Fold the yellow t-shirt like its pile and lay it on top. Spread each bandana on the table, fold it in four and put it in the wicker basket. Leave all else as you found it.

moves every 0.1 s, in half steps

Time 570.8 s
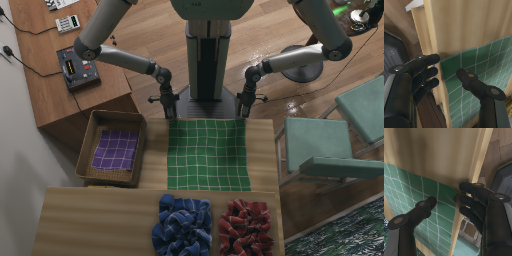C568 R470810390508585447487553584037t500472645i523526647m500526647r477526647e399705418 L562809388489585448483447417031t500524645i523477646m500475646r477477646e636706412

R500486514502502500500 L502486512
R500484512504502500500 L500484510502498500500t500502500
R502480508508504502500 L500480508508496498500
R502474506512506502500 L500474504512494498500
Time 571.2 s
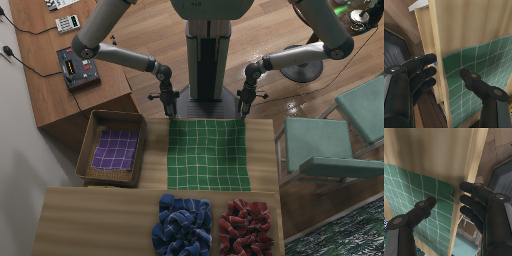C568 R471807392507586450489550586038t500471645i523527647m500527647r477527647e397704418 L562805390491586451484450415037t500528645i523473647m500473647r477473647e638704413

R500468502512508502500 L498470504514492498500
R502470502512508502500 L498470502514492498500
R504472496514508500500 L496472496512492498500
R504476490514506500500e482492522 L494474488512494500500e516498526
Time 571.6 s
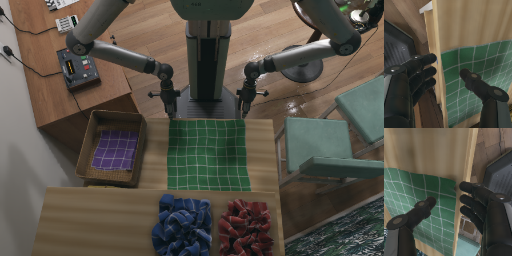C568 R471801392503591459494541591038t500471645i523527647m500527647r477527647e393699420 L562799390495591459489459410037t500529645i523473647m500473647r477473647e642700414

R502478482514504500500 L494478482514494500500e508508528
R502480476512504500500 L498480476512494498500
R500482470512506502500 L498482470512496498500
R501484464512506502500 L495484464512496498500
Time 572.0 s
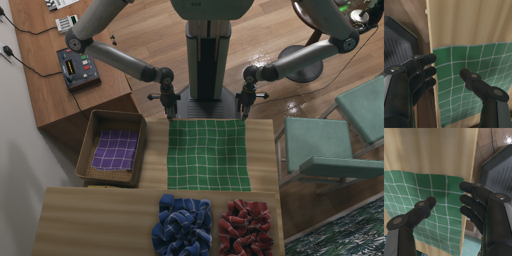C568 R471796386502594467498533594038t500471645i523527647m500527647r477527647e393701422 L561795385497594467492467406037t500529645i523473647m500473647r477473647e641704418

R501484454514506502500 L495484454514494498500e455530463
R503484442518506502500 L493484442518494498500e445524439
R503488438518506502500 L493488438518494498500
R503494440516504502500 L493496442516496498500
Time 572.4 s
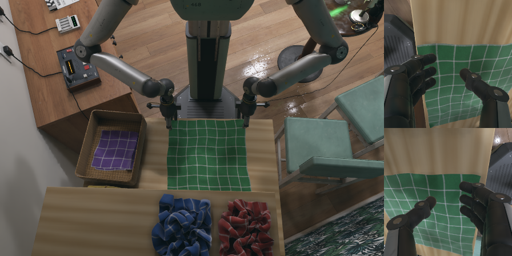C568 R472793376500597476502524597038t500471645i523527647m500527647r477527647e401705413 L560791374498597476496476403038t500529645i523473647m500473647r477473647e632708409

R503498444514500502500 L491500444514498498500e461490441
R503498446512500500500 L491500444512500498500e467472431
R503500446510500500500 L493500442512500500500e471464430
R503500444510500500500e535490451 L495502440512500500500e469464436
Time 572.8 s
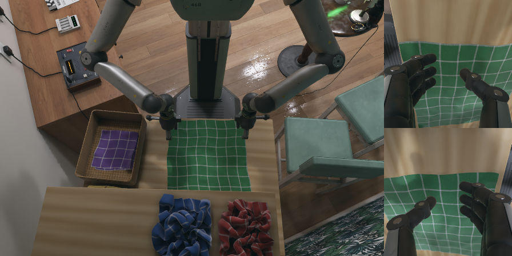C568 R472793362500599487503513599038t500471645i523527647m500527647r477527647e408705404 L558792360500599488498488401038t500529645i523473647m500473647r477473647e625704395

R503502442512500500500e535476443 L495502438510500500500e463474447
R503504440510500500500e537476445 L495504436510500500500
R501506442510500502500 L495506438510500500500
R501506446508500502500 L495506442508502500500
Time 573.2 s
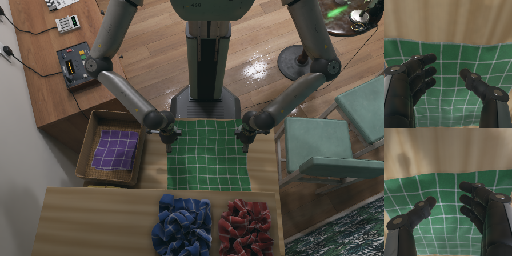C568 R473795349500600496503504600038t500471645i523527647m500527647r477527647e416701393 L556793346500600496498496400038t500529645i523473647m500473647r477473647e616700385

R501504458506500500500 L497506456506502500500
R500502472504500500500 L500504470504500498500
R500500488502500500500 L500502486
R500498498 L500498496500500500500
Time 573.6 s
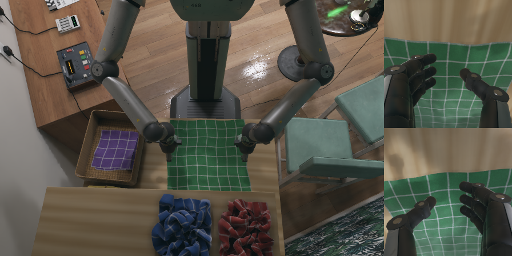C568 R473796342500600500503500600038t500471645i523527647m500527647r477527647e421700388 L556795338500600500497500400038t500529645i523473647m500473647r477473647e610699381

hold
R500498502
hold
hold
hold
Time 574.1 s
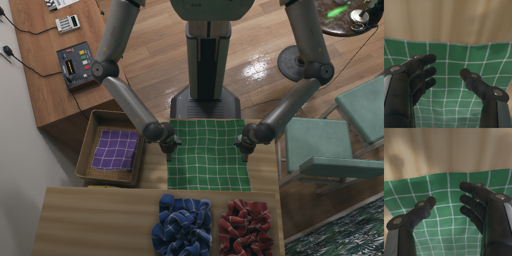C568 R473796341500600500503500600038t500471645i523527647m500527647r477527647e421700388 L556794338500600500497500400038t500529645i523473647m500473647r477473647e610699381

R500500500
hold
hold
hold
R500506504 L500506502
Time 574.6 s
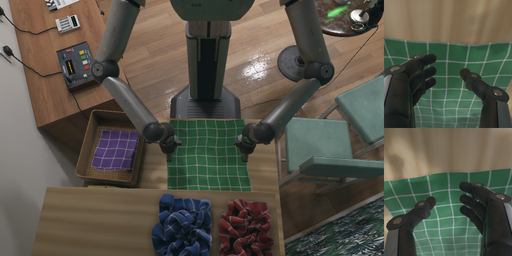C568 R473796341500600500503500600038t500471645i523527647m500527647r477527647e422700388 L556794338500600500497500400038t500529645i523473647m500473647r477473647e610699381

R502516504 L500516502
R502526504502502500500 L502528504502502500500
R502534504 L502534504
R502536506502502500500 L500536504502502500500
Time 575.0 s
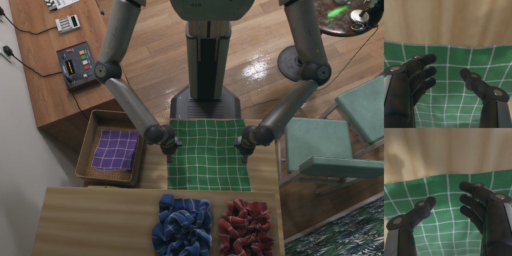C568 R473802342500600501504499600038t500471645i523527647m500527647r477527647e424702388 L556800338500600501496501400038t500529645i523473647m500473647r477473647e608701382

R502534504 L500536504
R500532502 L502532502
R500532502 L500530502500500500500
R500528502 L500528502
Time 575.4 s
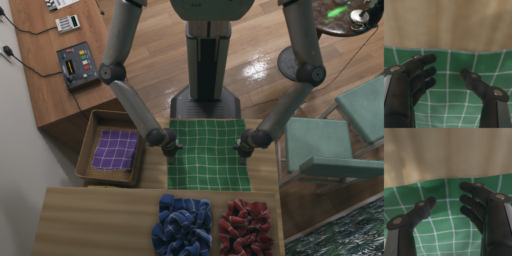C568 R473810342500600502504498600038t500471645i523527647m500527647r477527647e427705389 L556808338500600502496502400038t500529645i523473647m500473647r477473647e605703382

R500524502 L502524502
R500516502500500500500 L500516502
R500510502 L498510502
R500504502 L498504502
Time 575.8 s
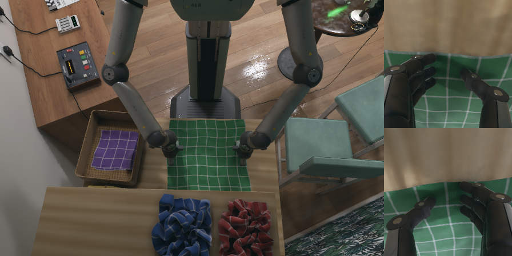C568 R473814342500600502504498600038t500471645i523527647m500527647r477527647e429706389 L556812338500600502496502400037t500528645i523473647m500473647r477473647e603705383

R500502502
hold
Ri500501500
Rt500501500i500498500m500498500r500498500 Lt500499500i500502500m500502500r500502500
Rt500505500i500495500m500495500r500495500 Lt500496500i500505500m500505500r500505500
hold
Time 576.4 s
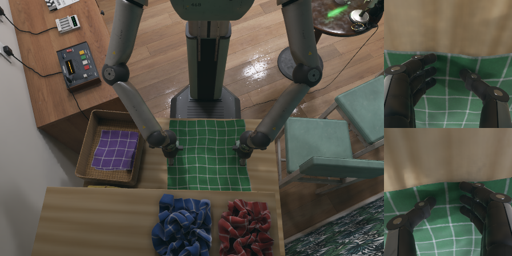C568 R473814342500600502504498600036t500472645i523525647m500526647r477526647e429706389 L556812338500600501496501400035t500527645i523474647m500475647r477474647e603705383

Ri500495500m500495500r500495500 Lt500496500i500505500m500505500r500505500
Rt500505500i500495500m500495500r500495500 L502502504t500496500i500505500m500505500r500505500
Ri500495500m500495500r500495500 Lt500496500i500505500m500505500r500505500
Rt500504500i500495500m500495500r500495500 Lt500496500i500505500m500505500r500505500
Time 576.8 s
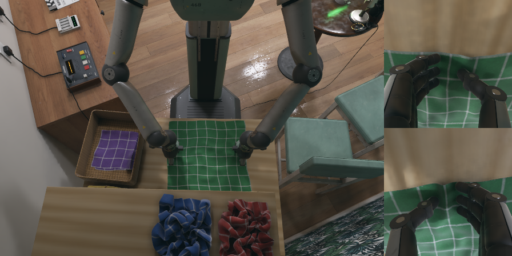C568 R473814342500600502504498600025t500477645i523520647m500520647r477520647e429706389 L556812338500600501496501400025t500524644i523480647m500481647r477480647e603705383

Rt500504500i500495500m500495500r500495500 Lt500496500i500505500m500505500r500505500
Rt500504500i500495500m500495500r500495500 Lt500496501i500505500m500505500r500505500
Rt500504500i500495500m500495500r500495500 Li500505500m500505500r500505500
Rt500504500i500495500m500495500r500495500 Lt500496500i500505500m500505500r500505500
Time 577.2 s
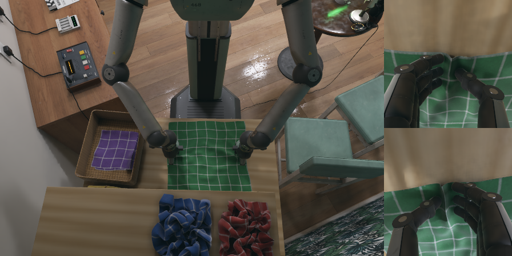C568 R473814342500600502504498600017t500480645i523515646m500515647r477516647e429706389 L556812338500600502496502400018t500521645i523485647m500485647r477484647e603705383

Rt500504500i500495500m500495500r500495500 Lt500495500i500505500m500505500r500505500
Rt500504500i500495500m500495500r500495500 Lt500495500i500505500m500505500r500505500
Rt500504500i500495500m500495500r500495500 Lt500495500i500505500m500505500r500505500
Rt500504500i500495500m500495500r500495500 Lt500496500i500505500m500505500r500506500
